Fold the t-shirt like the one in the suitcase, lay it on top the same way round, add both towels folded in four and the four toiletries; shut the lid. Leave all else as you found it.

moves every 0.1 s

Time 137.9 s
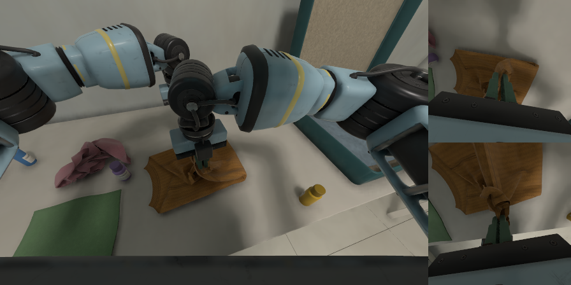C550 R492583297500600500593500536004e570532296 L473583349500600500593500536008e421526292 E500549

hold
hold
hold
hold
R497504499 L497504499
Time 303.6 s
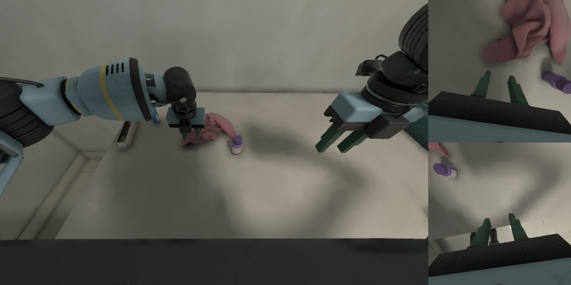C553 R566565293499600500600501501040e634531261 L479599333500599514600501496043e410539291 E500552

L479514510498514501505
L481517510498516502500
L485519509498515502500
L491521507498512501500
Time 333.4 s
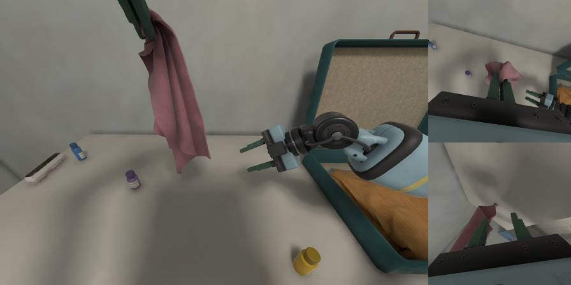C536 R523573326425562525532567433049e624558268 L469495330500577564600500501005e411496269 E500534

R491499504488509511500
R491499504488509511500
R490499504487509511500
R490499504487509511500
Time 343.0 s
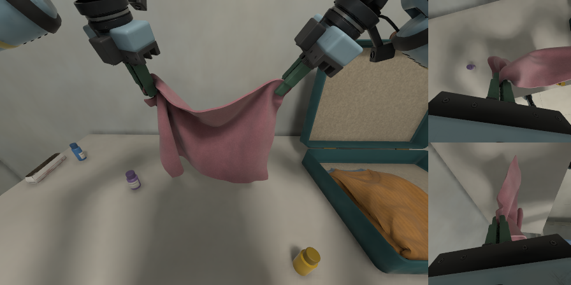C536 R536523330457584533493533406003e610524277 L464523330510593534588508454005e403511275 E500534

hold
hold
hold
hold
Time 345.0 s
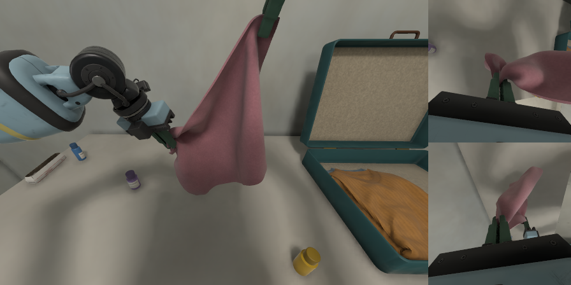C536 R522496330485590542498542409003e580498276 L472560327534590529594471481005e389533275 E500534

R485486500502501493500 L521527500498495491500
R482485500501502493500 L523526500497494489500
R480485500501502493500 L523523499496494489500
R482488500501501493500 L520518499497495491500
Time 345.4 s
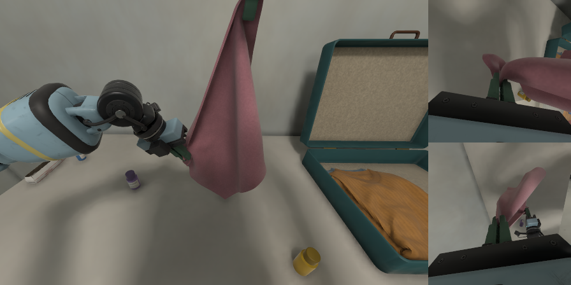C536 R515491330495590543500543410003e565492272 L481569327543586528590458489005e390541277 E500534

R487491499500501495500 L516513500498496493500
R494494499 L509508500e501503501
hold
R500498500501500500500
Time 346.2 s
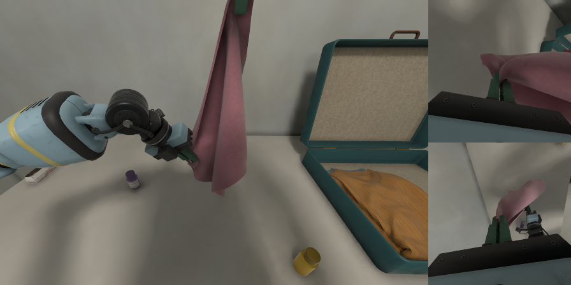C536 R511488330500590544501544410003e557490270 L486572327548583529587452492005e391543278 E500534

hold
L499502500500500500540
hold
hold
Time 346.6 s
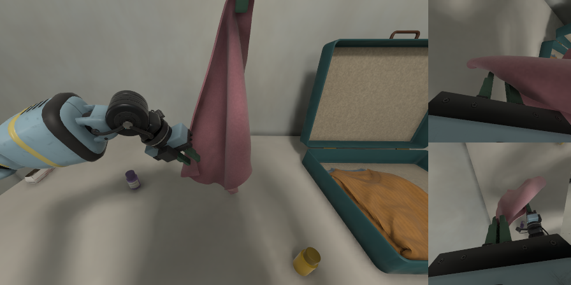C536 R511488330499590544501544410003e557489270 L486572327548583529587452492026e391543278 E500534

hold
hold
hold
hold
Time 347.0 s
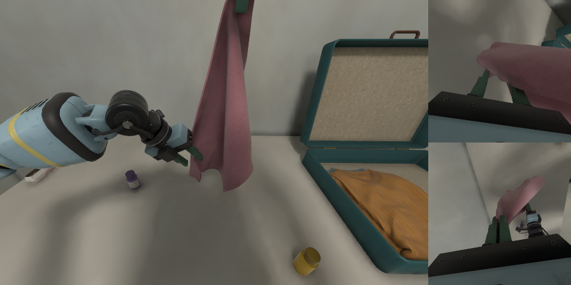C536 R511488330499590544501544410003e557489270 L486572327548583529587452492045e391543278 E500534

hold
L490496498499500501500
L480492496499499502500
L475490493498498500500
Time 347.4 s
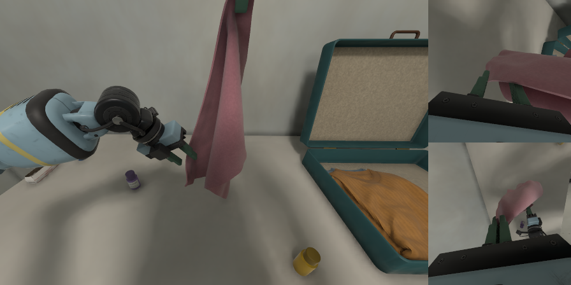C536 R511488330499590544501544410003e557489270 L481571326547584529588453493045e389542276 E500534

L474492493497496498500
L477495493494493494500
L481498494492490491500
L484500494492489490500
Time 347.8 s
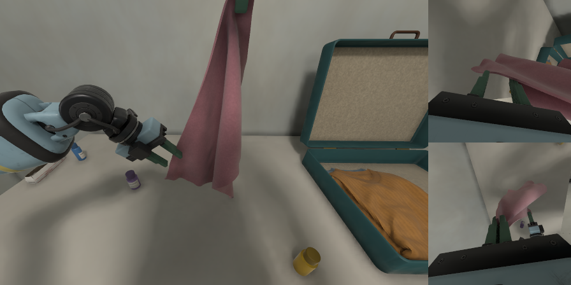C536 R511488330499590544501544410003e557489270 L472568323551582527584446506045e380543269 E500534

L485501495492489490500
L486502495491489490500
L487503496491489490500
L489505496491489490500
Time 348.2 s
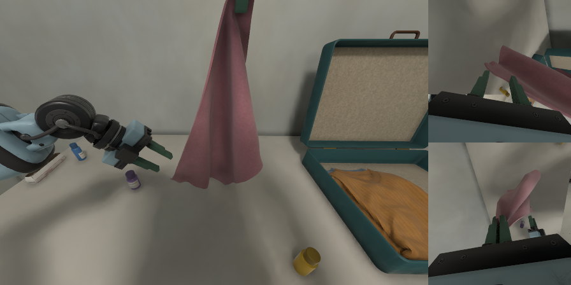C536 R511488330499590544501544410003e557489270 L465569321559576526570435529045e374547262 E500534

L490506496492489490500
L492508497492489490500
L494510498492489490500
L495513498492489490500e491505486
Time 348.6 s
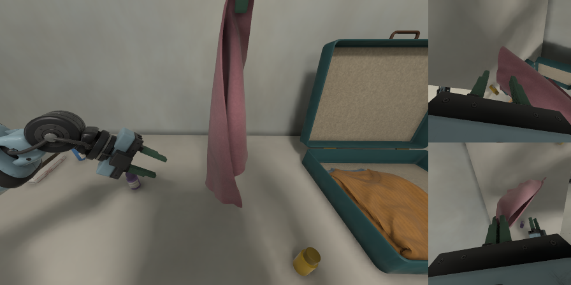C536 R511488330499590544501544410003e557489270 L462573320566570528554430547045e369550256 E500534

L496514499492489490500
L498513499493491492500
L500511499495494494500
L500506500
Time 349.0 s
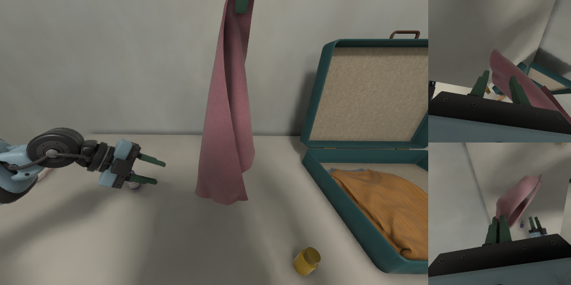C536 R511488330499590544501544410003e557489270 L461578320570565530540430559045e367553251 E500534

hold
L500500500500500500500
hold
hold
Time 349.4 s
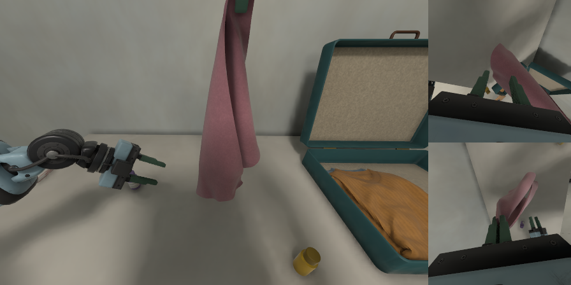C536 R511488330499590544501544410003e557489270 L461578320570565530540430559045e366553251 E500534

hold
hold
hold
hold
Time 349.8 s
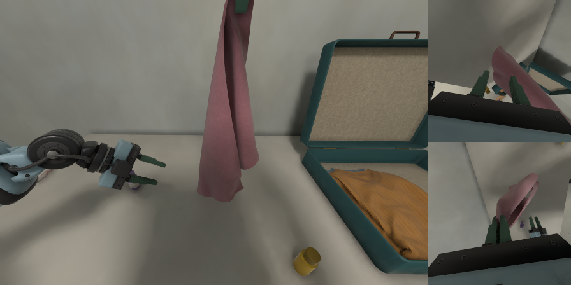C536 R511488330499590544501544410003e557489270 L461578320570565530540430559045e366553251 E500534

hold
hold
hold
hold
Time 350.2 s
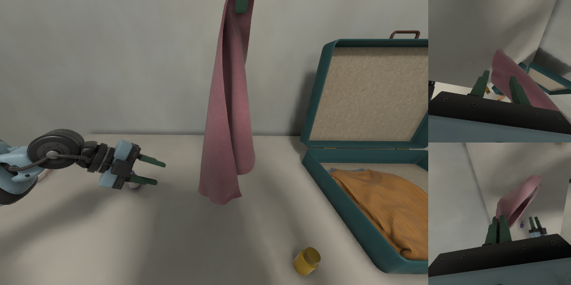C536 R511488330499590544501544410003e557489270 L461578320570565530540430559045e366553251 E500534

hold
hold
hold
hold
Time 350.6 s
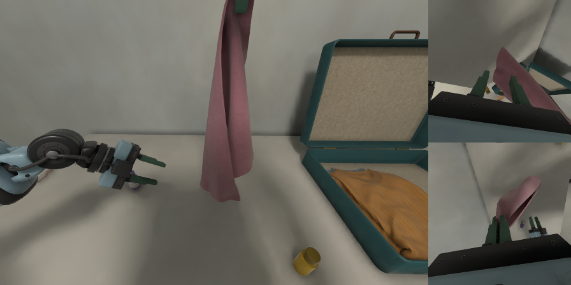C536 R511488330499590544501544410003e557489270 L461578320570565530540430559045e366553251 E500534

hold
hold
hold
hold
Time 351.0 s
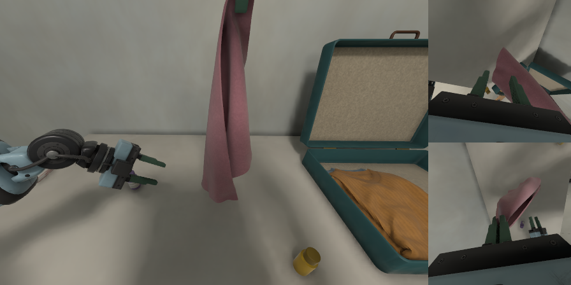C536 R511488330499590544501544410003e557489270 L461578320570565530540430559045e366553251 E500534

hold
hold
hold
hold
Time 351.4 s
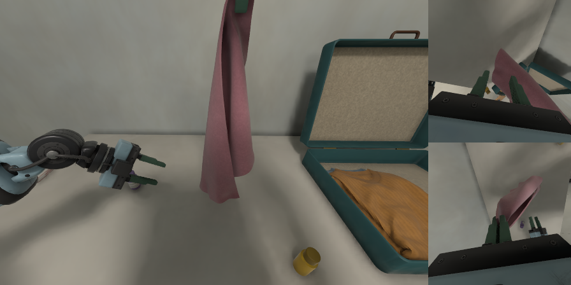C536 R511488330499590544501544410003e557489270 L461578320570565530540430559045e366553251 E500534

hold
hold
hold
hold
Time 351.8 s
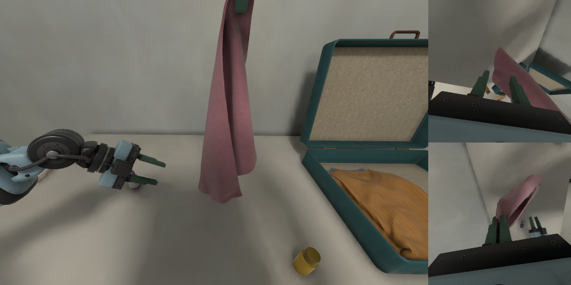C536 R511488330499590544501544410003e557489270 L461578320570565530540430559045e366553251 E500534

hold
hold
hold
hold
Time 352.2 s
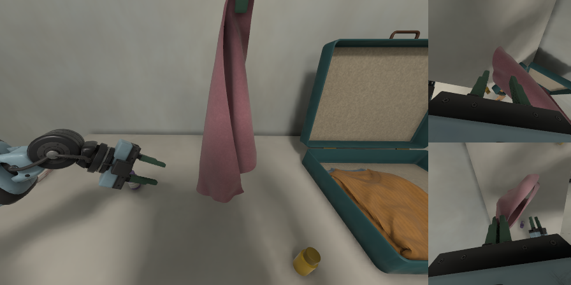C536 R511488330499590544501544410003e557489270 L461578320570565530540430559045e366553251 E500534

hold
hold
hold
hold
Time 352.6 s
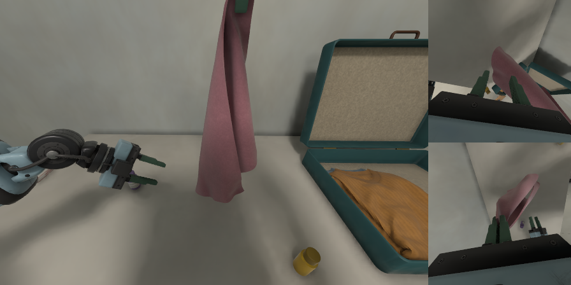C536 R511488330499590544501544410003e557489270 L461578320570565530540430559045e366553251 E500534

hold
hold
hold
hold
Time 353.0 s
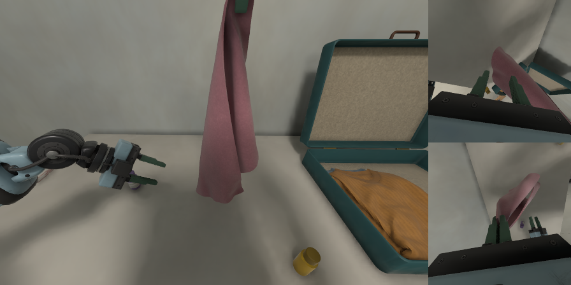C536 R511488330499590544501544410003e557489270 L461578320570565530540430559045e366553251 E500534

hold
hold
hold
hold
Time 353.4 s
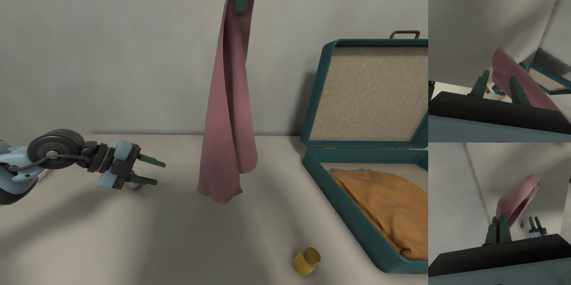C536 R511488330499590544501544410003e557489270 L461578320570565530540430559045e366553251 E500534

hold
hold
hold
hold
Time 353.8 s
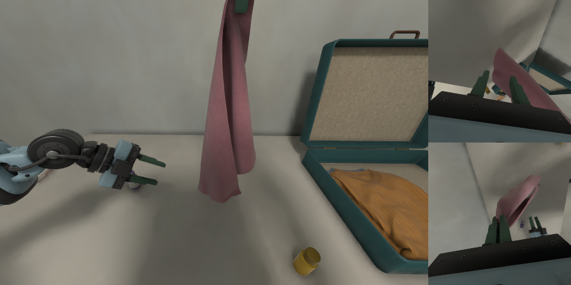C536 R511488330499590544501544410003e557489270 L461578320570565530540430559045e366553251 E500534

hold
hold
hold
hold
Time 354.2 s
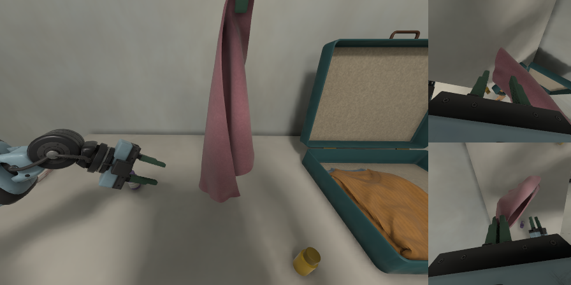C536 R511488330499590544501544410003e557489270 L461578320570565530540430559045e366553251 E500534

hold
hold
hold
hold
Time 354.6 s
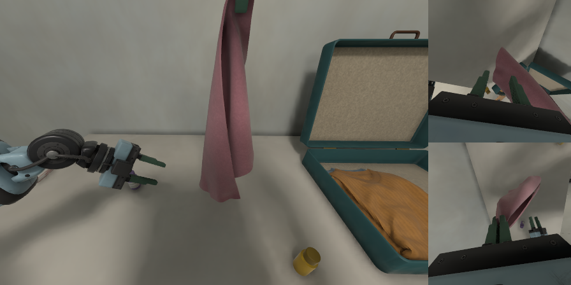C536 R511488330499590544501544410003e557489270 L461578320570565530540430559045e366553251 E500534

hold
hold
hold
hold
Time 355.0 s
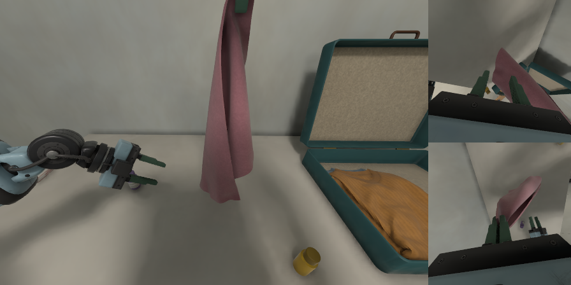C536 R511488330499590544501544410003e557489270 L461578320570565530540430559045e366553251 E500534

hold
hold
hold
hold
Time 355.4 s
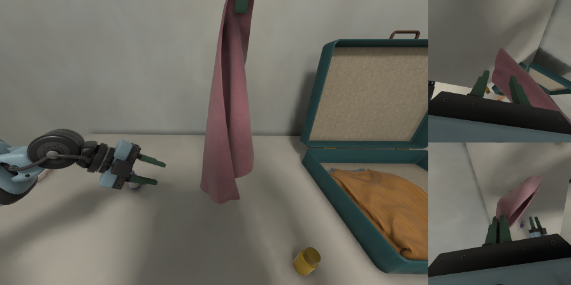C536 R511488330499590544501544410003e557489270 L461578320570565530540430559045e366553251 E500534

hold
hold
hold
hold
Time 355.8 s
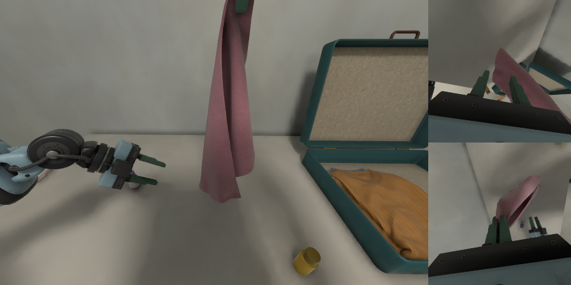C536 R511488330499590544501544410003e557489270 L461578320570565530540430559045e366553251 E500534

hold
hold
hold
hold
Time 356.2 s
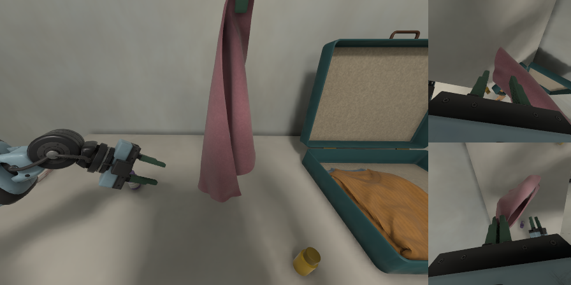C536 R511488330499590544501544410003e557489270 L461578320570565530540430559045e366553251 E500534

hold
hold
hold
hold
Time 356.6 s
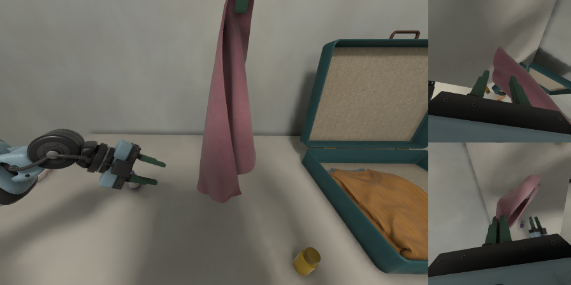C536 R511488330499590544501544410003e557489270 L461578320570565530540430559045e366553251 E500534

hold
hold
hold
hold
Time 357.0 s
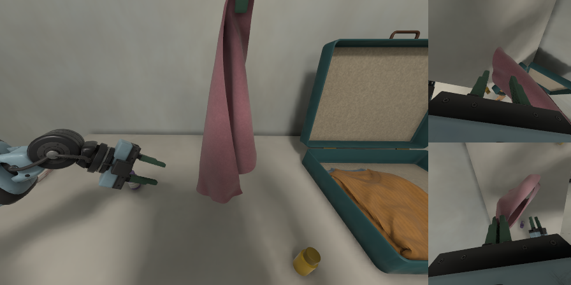C536 R511488330499590544501544410003e557489270 L461578320570565530540430559045e366553251 E500534

hold
hold
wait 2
R500500500500502502500 L500500500499499499500
R500500500500506503500 L500500500499497499500
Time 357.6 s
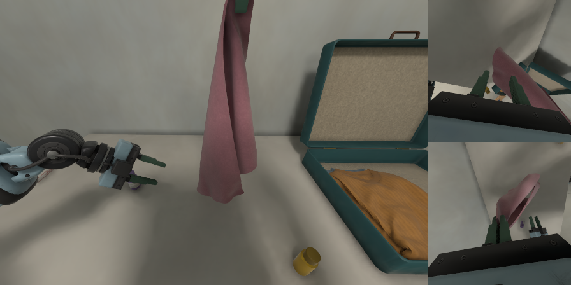C536 R511488330499590544499544410003e557490270 L461578320570565530539430560045e366553251 E500534

R500500501500510504500 L500499500498496498500
R499499500500512505500 L500499500497495498500
R499499500500513506500 L500500500497495498500
R500499500500513507500 L500500500497495497500
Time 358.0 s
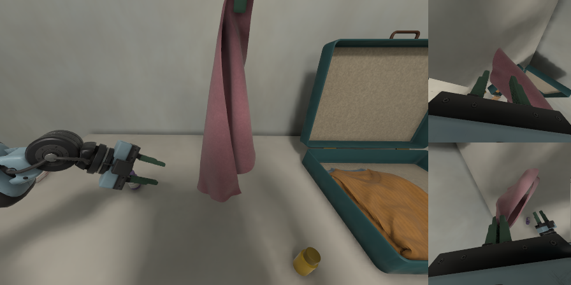C536 R511488330500590543482543411003e557489270 L461578320570564532533431565045e366553250 E500534

R501500500500513507500 L500500500497495497500
R501500500500514506500 L500499500497495497500
R500500500500514506500 L500499500496494497500
R499499500500513506500 L500500500496494498500
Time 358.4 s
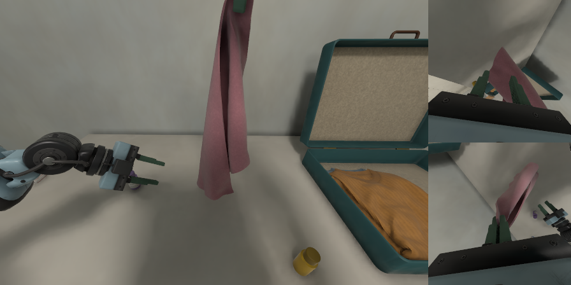C536 R511488330500590543460540417003e557489270 L461578320570562535524433571045e365553249 E500534

R500499500500513506500 L501500500497495498500
R500500500500514506500 L501500500497495497500
R500500500500514507500 L500500500497495497500
R500500500500513507500 L500500500497495498500
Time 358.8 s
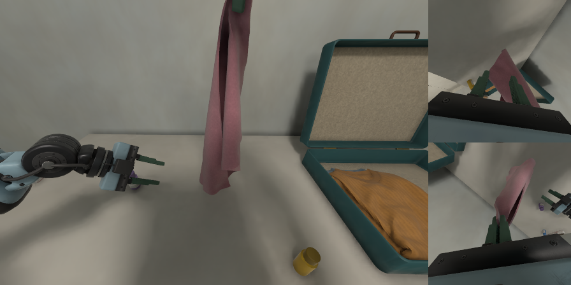C536 R511488330500590543443536426003e556489270 L461578320570561537517436575045e365553249 E500534

R500500500500513506500 L501500500497494497500
R500500500500513506500 L501499500497494497500
R500499500500513506500 L501499500496495496500
R500499500500513506500 L501499500496495495500
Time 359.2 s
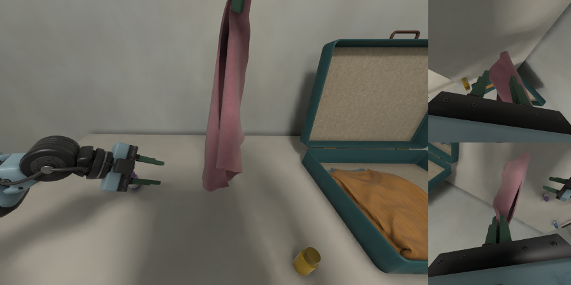C536 R511488330499590543427529438003e556489270 L461578320569560540508439579045e365553248 E500534

R500500500500514506500 L501500500496494495500
R500500500501514506500 L501501500496494495500
R500500500501513506500 L501501500496494495500
R501500500500513507500 L502501500497494495500
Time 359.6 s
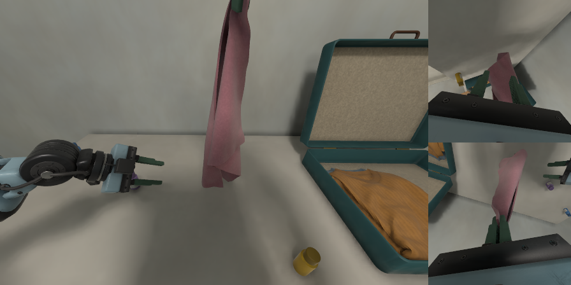C536 R511488330500590544414522454003e557489270 L462578320570557542497444583045e364554247 E500534

R500500500500513507500 L502501500497494495500
R500500500500513506500 L502501500496494495500
R500500500500513506500 L501501500496494495500
R500499500500514506500 L501501500496494495500e500498499
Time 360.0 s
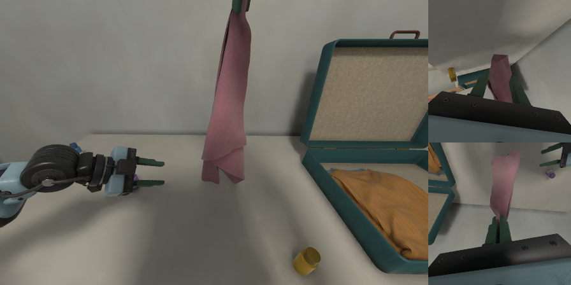C536 R511488330500590544404512474003e557489270 L463578320570554546483450585045e364554246 E500534

R500499500500514506500 L502501500496494495500
R500500500500513506500 L503501499496494495500
R500500500500513507500 L502501499496495495500
R500500500500513507500 L502501500496495495500
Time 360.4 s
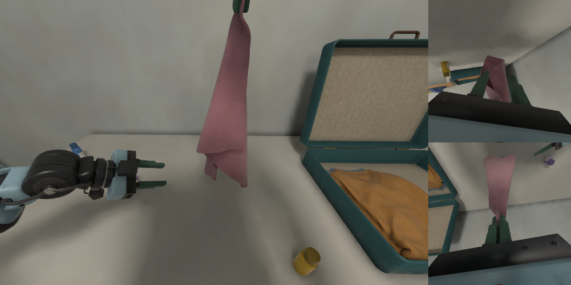C536 R511488330500590544400503494003e557489270 L464579320571552549473457586045e364554246 E500534

R500500500500513506500 L502501500496494494500
R500500500500513506500 L502501500496494493500
R500499500500513506500 L502500500496494493500
R500499500500514506500 L502500500496494493500
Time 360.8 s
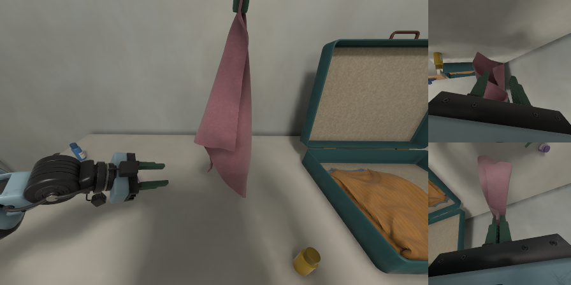C536 R511488330499590544401494510003e557489270 L464579320571548551463464585045e364556245 E500534

R500500500500514506500 L502500500496494493500
R500500500500513506500 L502501500495494493500
R500500500500513506500 L502501500495494492500
R500500500500513506500 L503500500496494492500
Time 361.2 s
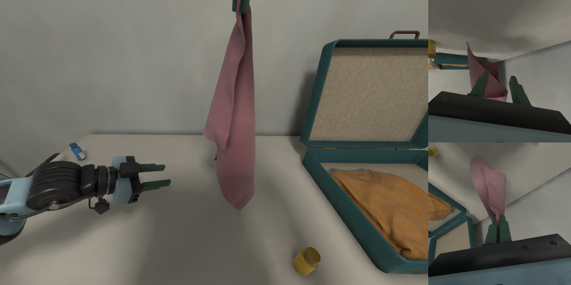C536 R511488330500590544407484532003e556489270 L465580320571544555450476583045e364557244 E500534

R500500500500513506500 L502501500496494493500
R500500500500513507500 L503501500496495493500
R500500500500514507500 L503501500496495493500
R500500500500514506500 L503501500495494492500
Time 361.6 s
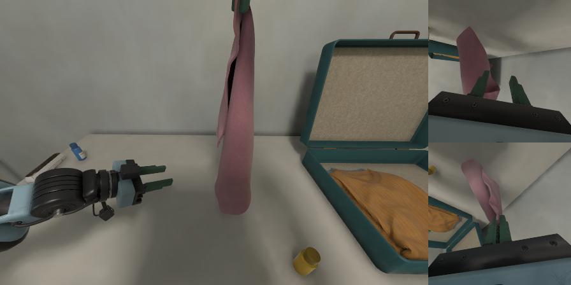C536 R511488330499590544417475550003e557489270 L466580320571539558442487580045e364560244 E500534

R500499499500513506500 L502500500495494492500
R500499499500513506500 L502501500496494493500
R500500500500511505500 L502501500497495494500
R500500500500508503500 L501501500498497496500
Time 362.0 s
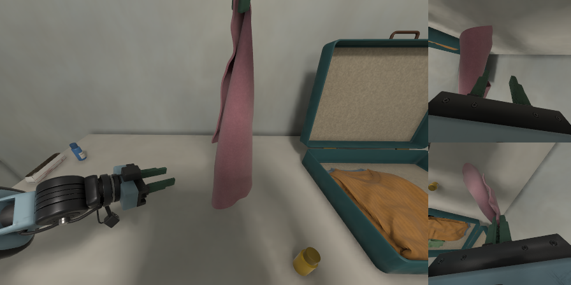C536 R511488330500590543430469564003e556489270 L467580320570536562434498575045e364564244 E500534

L500500500499498498500
Le500497501
hold
hold
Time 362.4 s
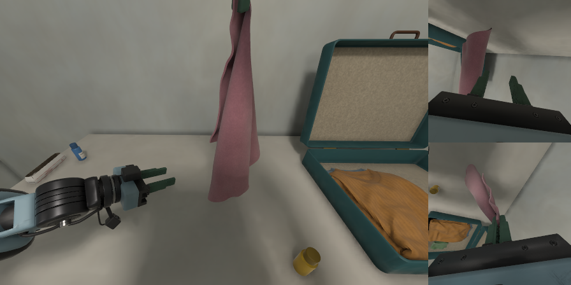C536 R511488330500590543432468566003e556489269 L468580320570535563433500574045e364563244 E500534

L500500500
hold
hold
hold
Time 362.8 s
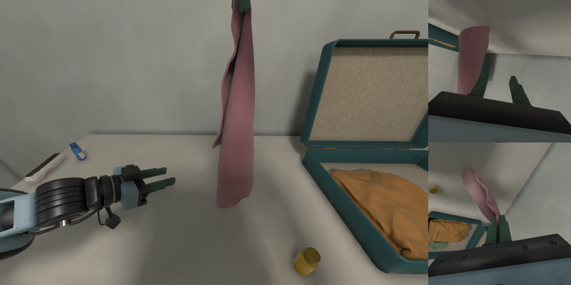C536 R511488330500590543432468566003e556489269 L468580320570535563433500574045e364563244 E500534

hold
hold
hold
hold
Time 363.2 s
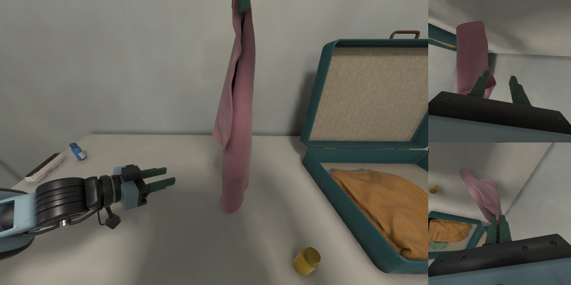C536 R511488330500590543432468566003e556489269 L468580320570535563433500574045e364563244 E500534

hold
hold
hold
hold
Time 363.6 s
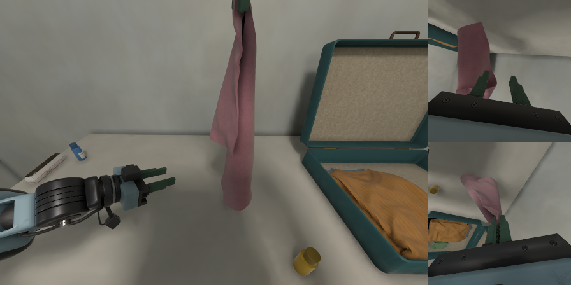C536 R511488330500590543432468566003e556489269 L468580320570535563433500574045e364563244 E500534

hold
hold
hold
hold
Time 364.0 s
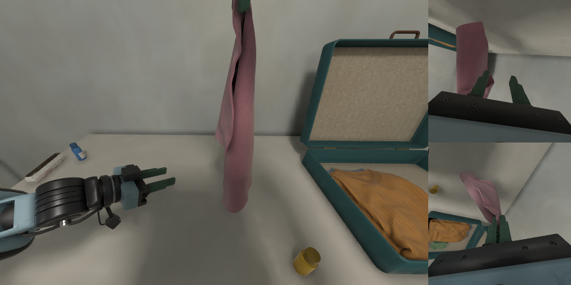C536 R511488330500590543432468566003e556489269 L468580320570535563433500574045e364563244 E500534

hold
hold
hold
hold
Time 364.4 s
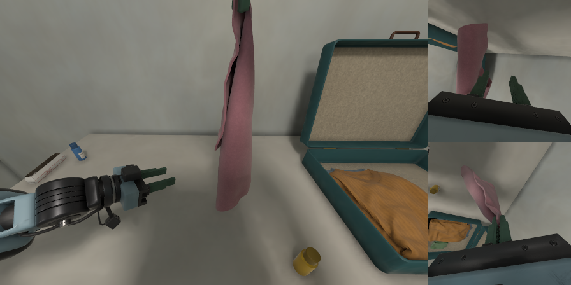C536 R511488330500590543432468566003e556489269 L468580320570535563433500574045e364563244 E500534

hold
hold
hold
hold
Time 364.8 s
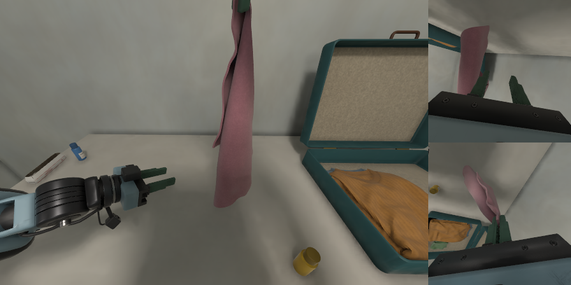C536 R511488330500590543432468566003e556489269 L468580320570535563433500574045e364563244 E500534

hold
hold
hold
hold
